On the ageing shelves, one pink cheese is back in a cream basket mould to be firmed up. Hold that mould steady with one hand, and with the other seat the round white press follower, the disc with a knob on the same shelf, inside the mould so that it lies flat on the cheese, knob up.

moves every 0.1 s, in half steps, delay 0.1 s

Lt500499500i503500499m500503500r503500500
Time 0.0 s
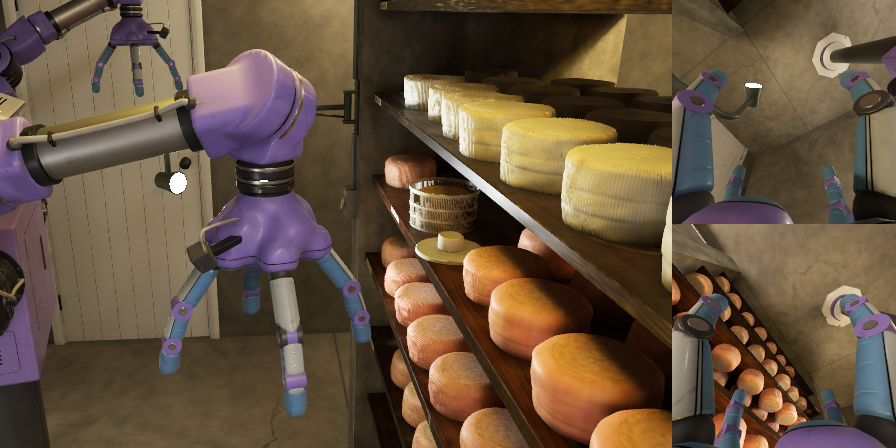C519 R481592405500600500469500595195t500390679i609500679m500609679r391500679 L364554690500600500531500405195t500610679i610500679m500390679r390500679

Lt500494501i513500493m500509502r509500502
Lt500471508m500519505r519500505
Lt500471508m500519505r519500505
Lt500471506i505500498m500519504r519500504
Lt500473502i502500499m500518502r519500502
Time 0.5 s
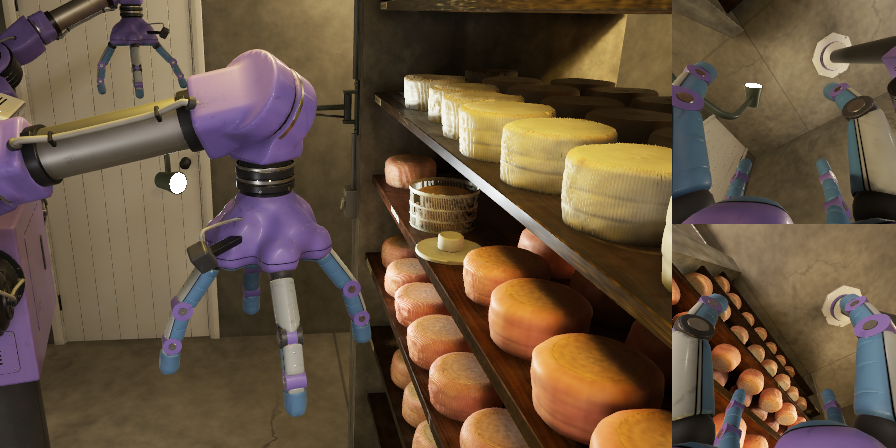C519 R481592405500600500469500595195t500390679i609500679m500609679r391500679 L364554690500600500531500405149t500580687i623500672m500411684r411500684

Lt500479501m500514501r519500502
Lt500484499m500511500r519500501
Lt500490498m500509499r519500500
Lt500492498m500507499r519500499
Lt500492497m500507499r518500498
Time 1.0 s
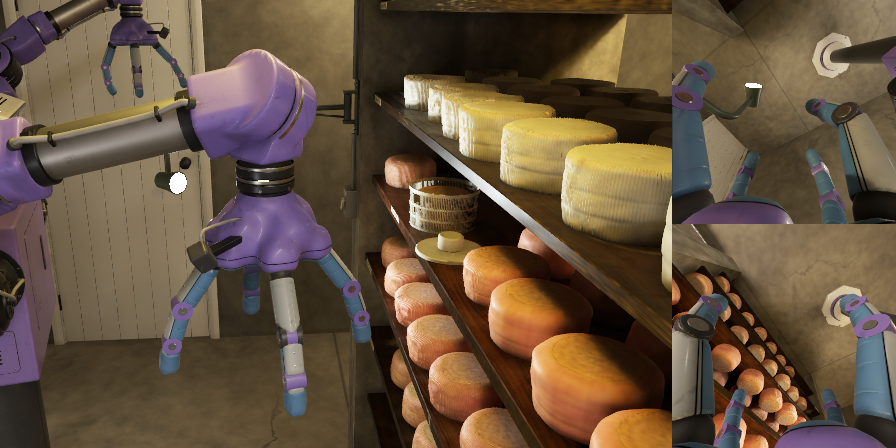C519 R481592405500600500469500595195t500390679i609500679m500609679r391500679 L364554690500600500531500405105t500554686i623500672m500429684r439500685

Lt500491496m500506498r518500497
Lt500490495m500506498r518500496
Lt500491495m500505498r518500495
Rt500489494i498500499m500498499r489500494 Lm500506498r517500494
Ri488500503m500488503 Lm500506497r517500493
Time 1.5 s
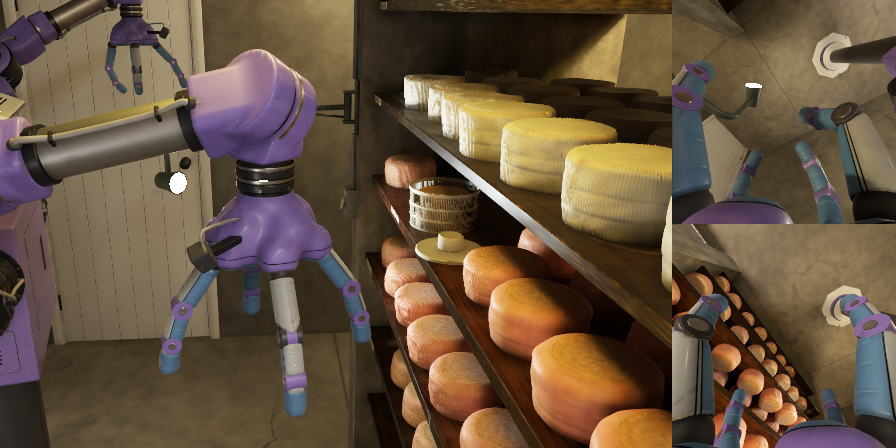C519 R481592405500600500469500595195t500388678i609500679m500609679r389500678 L364554690500600500531500405083t500540679i623500672m500437681r466500679

Ri487500503m500487503 Lm500505498r516500493
Ri486500503m500486503r496500498 Lr516500492
Ri490500502m500490502 Lr515500491
Ri492500500m500492500 Lr515500491
Ri493500500m500493500 Lr514500490
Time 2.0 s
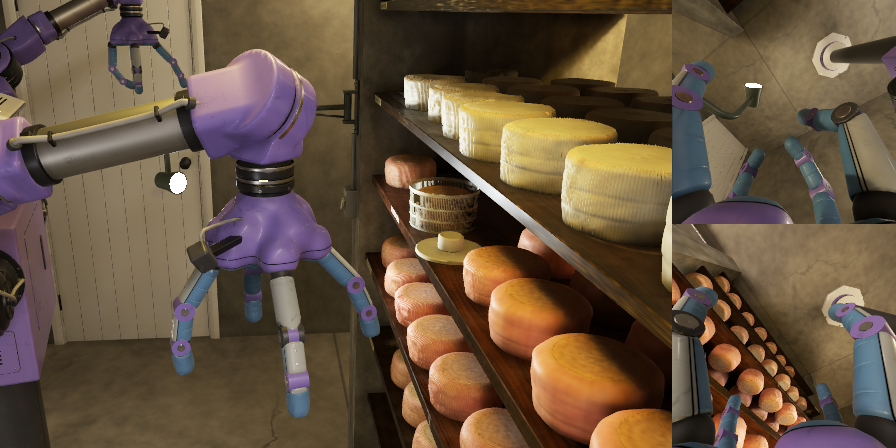C519 R481592405500600500469500595192t500380673i592500682m500592682r380500673 L364554690500600500531500405077t500539679i623500672m500442679r489500667

Ri494500499m500494499 Lr513500489
Ri494500499m500494499 Lr513500489
Ri494500499m500494499 Lr512500488
Ri493500499m500493499 Lr511500488
Ri493500499m500493499 Lr511500487
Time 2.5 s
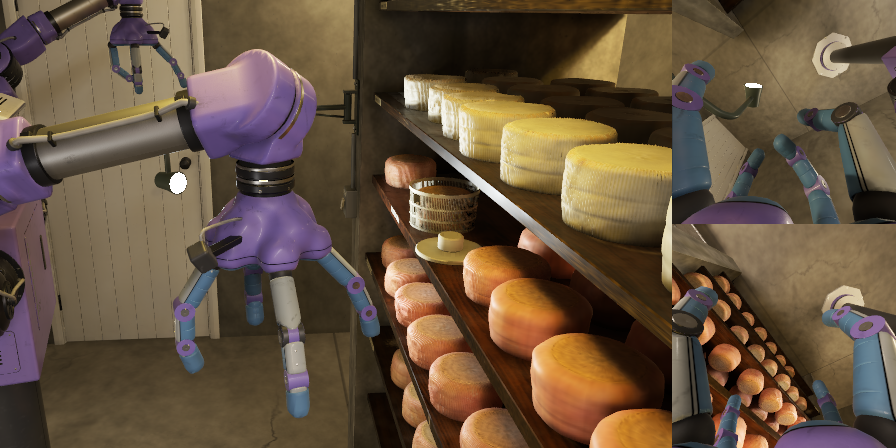C519 R481592405500600500469500595182t500380673i581500681m500581681r379500673 L364554690500600500531500405077t500539679i623500672m500442679r508500650

Ri493500499m500493499 Lr510500487
Ri494500498m500494498 Lr509500487
R503502510504500499500i495500498m500495498 L508502494495494496500r508500486
R507506522513502498500i497500499m500497499 L522504486488486492500r508500486
R514512539522504497500 L538508477481478489500r507500486
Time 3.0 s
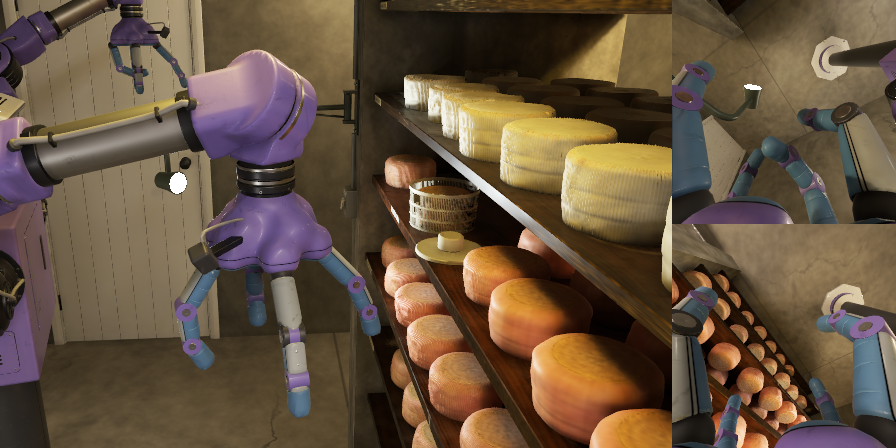C519 R482592407501600504469496595173t500380673i572500679m500572679r380500673 L366554688503600496536495407077t500539679i623500672m500442679r522500630

R520516551529504495500t500499500 L552512465473472486500r505500487
R524520565535504495500 L566514455467466486500r503500490
R527522575542504495500t500499500 L575514448460460486500r501500492
R529524582546502497500t500499500 L582514441457458489500r500500494
R528524584546498495500 L584516440455458491500
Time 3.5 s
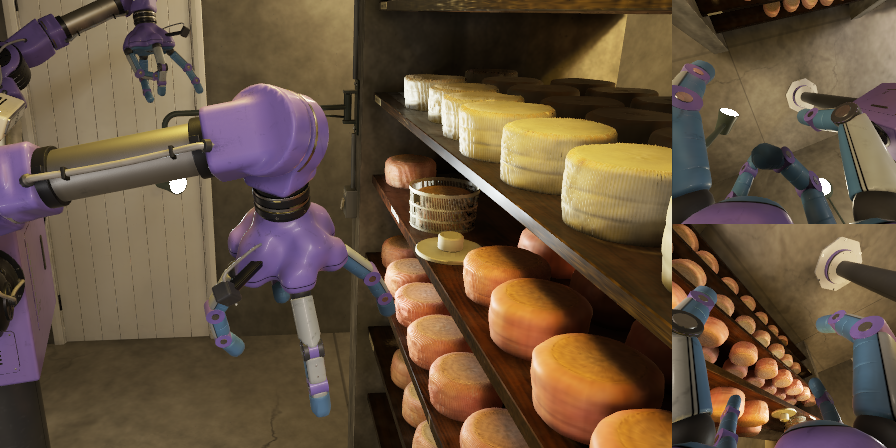C519 R489597426505593535472467590175t500378673i572500679m500572679r380500673 L384557675518594470561465428077t500539679i623500672m500442679r526500615

R526524583546498495500 L585518438454460493500
R526526585546498495500 L585518436451460494500
R526528585546498495500 L588518435447460494500
R525528587546498495500 L587520437444460497500
R524528584549500494500 L584520442441460501500
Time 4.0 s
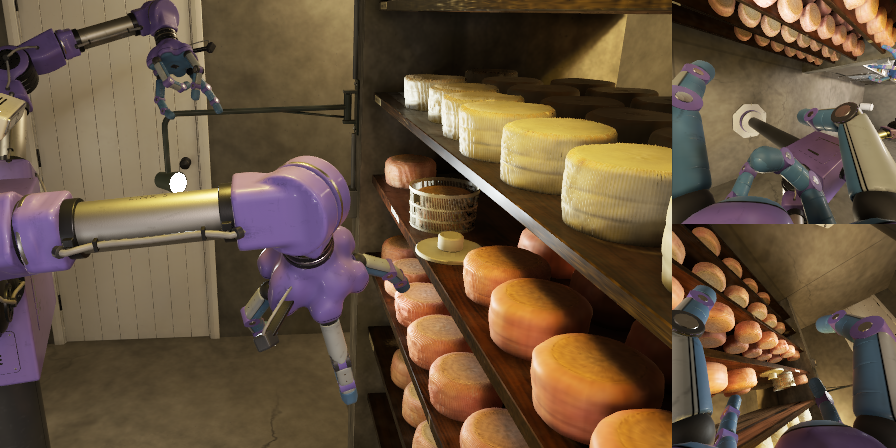C519 R496603449507572569467436570175t500378673i572500679m500572679r380500673 L407561657535573442578442475077t500539679i623500672m500442679r526500613

R522530584549500492500 L580520445438462502500
R520530583551502492500 L576520450435462503500
R518530582551506492500 L571520459433464504500
R516530577553510493500 L566522468430466506500
R514528575554512491500 L562524473430468507500
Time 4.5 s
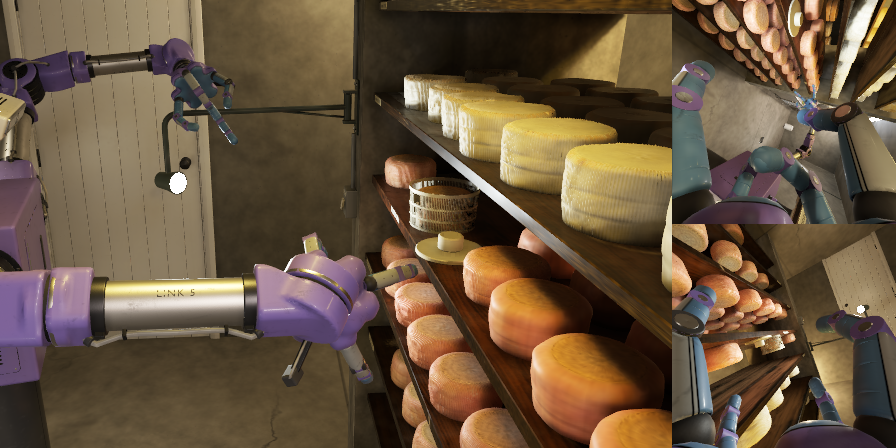C519 R502610471513535593463415537175t500378673i572500679m500572679r380500673 L427565644554536424580451534077t500539679i623500672m500442679r526500613

R512528570551516492500 L558526480429468509500
R511528567551520494500 L551530486428470511500
R509526558547522497500 L544530490430474512500
R510526552540524501500 L540530495434476513500
R507522547535524502500 L535530497437478512500
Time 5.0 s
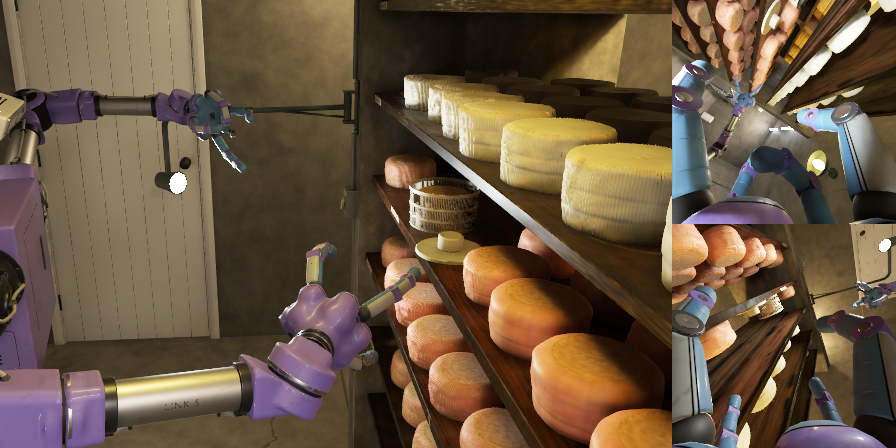C519 R506615487530493595463407505175t500378673i572500679m500572679r380500673 L441571641570497429571495571077t500539679i623500672m500442679r526500613

R505518542532524505500 L530528498440482513500
R503518539529524508500 L528528499442484514500
R504520537525524509500 L526530498442484514500
R502518537522522510500 L523528500442486514500
R503512533519520511500 L523526502442488516500
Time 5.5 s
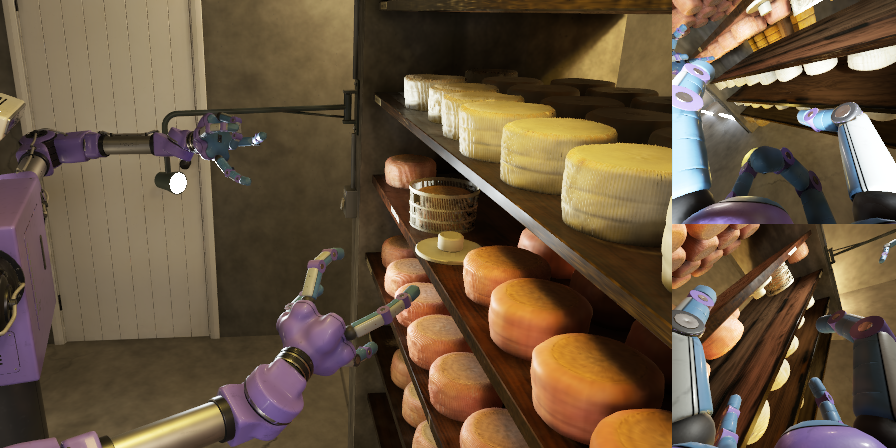C519 R507619497550473582467406489175t500378673i572500679m500572679r380500673 L448578641582473449558543570077t500539679i623500672m500442679r526500613

R503510527515516512500 L523526502444488516500
R500508523513514511500 L523526502443490518500
R501508522511512510500 L523524502441492518500
R503506522511514512500 L524522504443492518500
R505506527512514515500 L528522505443496518500
